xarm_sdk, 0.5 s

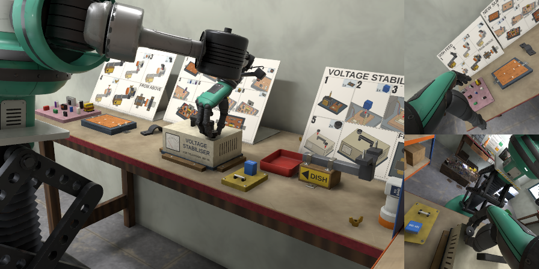R 461 -234 830, 0 1 -100, -97 24 1, 18, tips 16 29 124, 23 62 125, 6 62 126, -10 42 56, -22 41 51. L 389 452 982, 0 0 -100, -100 0 0, 96, tips 15 12 123, 21 -106 124, 4 -106 125, -13 -107 122, -28 -104 102. Base. Camera -419 -915 1192, 73 60 -32, 64 -77 1
right.set_servo_cartesian([461.4, -234.5, 829.8, 179.7, 0.3, -104.1])
right.set_gripper_position(160)
right.move_thumb(16.0, 28.8, 124.2)
right.move_index(23.2, 62.2, 125.1)
right.move_middle(6.2, 61.6, 125.7)
right.move_ring(-9.9, 42.2, 56.2)
right.move_little(-21.7, 41.5, 50.7)
left.set_servo_cartesian([389.3, 452.1, 981.7, 180.0, 0.0, -90.0])
left.set_gripper_position(850)
left.move_thumb(15.0, 12.0, 123.1)
left.move_index(21.1, -105.7, 124.2)
left.move_middle(4.0, -106.2, 125.3)
left.move_ring(-12.6, -106.9, 121.5)
left.move_little(-28.1, -104.4, 102.2)
base.move(0.0, 0.0, 0.0)

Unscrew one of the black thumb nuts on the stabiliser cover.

right.set_servo_cartesian([461.7, -234.8, 829.4, 180.2, -0.5, -98.4])
right.set_gripper_position(25)
right.move_thumb(15.0, 35.8, 122.2)
right.move_index(23.3, 59.3, 124.1)
right.move_middle(6.2, 58.6, 123.7)
right.move_ring(-10.2, 41.6, 56.4)
right.move_little(-20.9, 40.7, 51.1)
left.set_servo_cartesian([389.0, 452.1, 981.3, 180.0, -0.1, -90.0])
